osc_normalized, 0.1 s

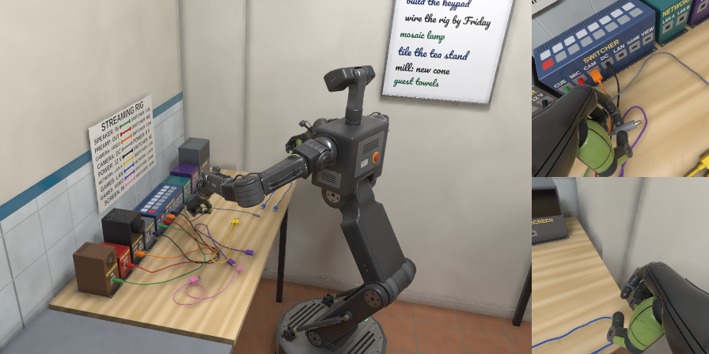R 469 -207 958, 13 45 -88, 95 -31 -2, 11, tips 17 29 106, 17 65 108, 6 44 74, -10 41 66, -21 39 59. L 426 409 880, -8 -35 -93, -91 -35 21, 1, tips 19 -34 106, 20 -55 108, 7 -45 62, -10 -43 55, -22 -42 51. Base. Camera -831 1526 1826, 58 -70 -42, -76 -65 4

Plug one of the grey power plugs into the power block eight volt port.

[0.002, 0.000, -0.001, 0.000, 0.000, 0.000, 0.76, 0.000, 0.000, 0.000, 0.000, 0.000, 0.000, 0.000, 0.000, 0.000, 0.000, 0.000, 0.000, 0.000, 0.000, 0.000, -0.007, 0.047, -0.005, -0.004, 0.006, 0.114, 1.00, 0.000, 0.000, 0.000, 0.000, 0.000, 0.000, 0.000, 0.000, 0.000, 0.000, 0.000, 0.000, 0.000, 0.000, 0.000, 0.000, 0.000, 0.000]
